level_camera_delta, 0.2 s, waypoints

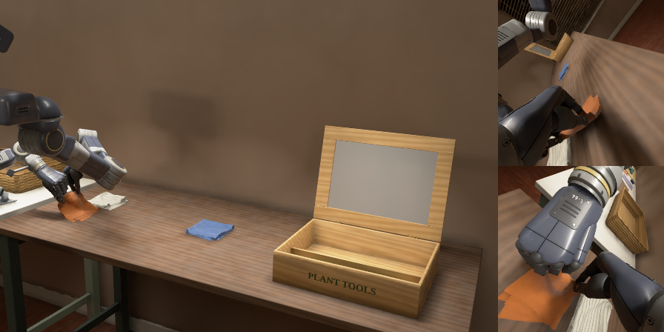R -680 634 1985, 19 98 -1, -87 17 46, 0, tips 15 40 126, 17 53 126, 6 45 63, -10 43 56, -22 42 51. L -718 650 1910, 28 95 16, -86 16 49, 0, tips 15 -42 126, 16 -57 127, 6 -45 63, -10 -43 56, -22 -42 51. Base. Camera 1538, 1 25 97, 100 -2 0

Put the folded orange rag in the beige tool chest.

R504487498501500503500t502524491i504479491m500500500r500500500l501499501 L504487498501500503500t502476491i504523491m500500500r500500500l500500500
